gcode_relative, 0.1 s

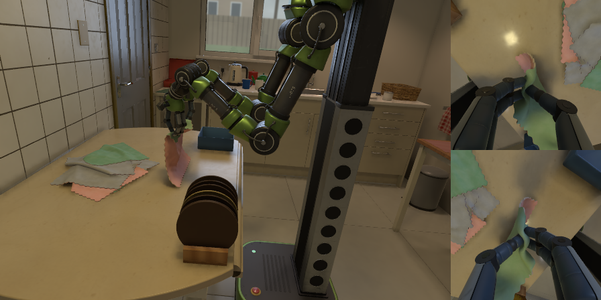R 546 -100 1002, 0 0 -100, -83 -55 0, 0, tips 0 -9 146, 12 5 147, -12 5 147. L 546 98 1001, 0 0 -100, 84 -55 0, 0, tips 0 7 143, 12 -8 145, -12 -8 145. Base. Camera 305 1119 1342, 3 -93 -36, -100 -6 6

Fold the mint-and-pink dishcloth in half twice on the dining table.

G4 P0
